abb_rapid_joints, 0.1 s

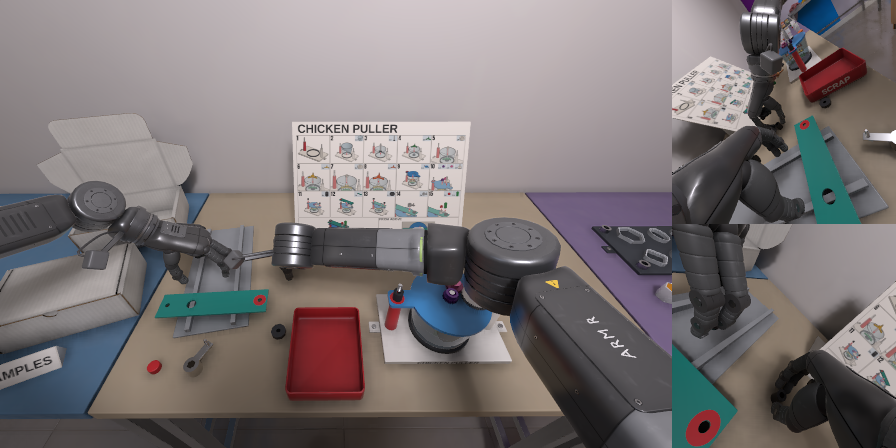R joints 82 -3 -100 76 -136 63 -106, 508 159 21, 5 2 -100, 94 34 5, 19, tips 15 30 124, 24 64 126, 6 64 126, -10 40 66, -22 39 60. L joints 102 71 -115 96 129 -51 -63, 440 316 73, 2 -5 -100, -34 94 -5, 68, tips 15 -5 124, 24 -88 125, 6 -88 125, -10 -40 66, -21 -40 59. Torso joints 326. Base. Camera 86 11 546, 75 6 -66, 8 -100 0
T_ROB_R: MoveAbsJ [81.8,-2.9,-99.6,76.4,-136.2,62.7,-105.8], vmax, fine, tool0;
T_ROB_R: g_MoveTo 18.6;
T_ROB_R: Set_thumb [15.2,30.4,124.3];
T_ROB_R: Set_index [23.7,64.1,125.7];
T_ROB_R: Set_middle [6.4,64.0,125.7];
T_ROB_R: Set_ring [-10.2,40.2,65.7];
T_ROB_R: Set_little [-21.6,38.8,59.5];
T_ROB_L: MoveAbsJ [101.8,71.0,-114.8,96.0,128.6,-51.1,-63.4], vmax, fine, tool0;
T_ROB_L: g_MoveTo 68.4;
T_ROB_L: Set_thumb [15.1,-5.0,124.2];
T_ROB_L: Set_index [23.7,-88.3,125.4];
T_ROB_L: Set_middle [6.5,-88.5,125.3];
T_ROB_L: Set_ring [-9.9,-40.2,66.2];
T_ROB_L: Set_little [-21.1,-39.5,59.4];
Set_torso [326.4];
Set_base [0.0,0.0,0.0];

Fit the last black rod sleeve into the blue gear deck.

T_ROB_R: MoveAbsJ [81.7,-2.8,-99.6,76.5,-136.3,62.7,-105.8], vmax, fine, tool0;
T_ROB_R: g_MoveTo 12.7;
T_ROB_R: Set_thumb [15.1,31.5,124.3];
T_ROB_R: Set_index [23.7,60.5,125.7];
T_ROB_R: Set_middle [6.4,60.4,125.7];
T_ROB_R: Set_ring [-10.3,40.3,65.3];
T_ROB_R: Set_little [-21.1,39.3,59.2];
T_ROB_L: MoveAbsJ [101.8,71.0,-114.8,96.0,128.5,-51.1,-63.4], vmax, fine, tool0;
T_ROB_L: g_MoveTo 68.5;
T_ROB_L: Set_thumb [15.1,-5.1,124.2];
T_ROB_L: Set_index [23.6,-88.7,125.2];
T_ROB_L: Set_middle [6.5,-88.8,125.2];
T_ROB_L: Set_ring [-10.0,-40.2,65.9];
T_ROB_L: Set_little [-20.8,-39.5,59.4];
Set_base [0.0,0.1,0.0];
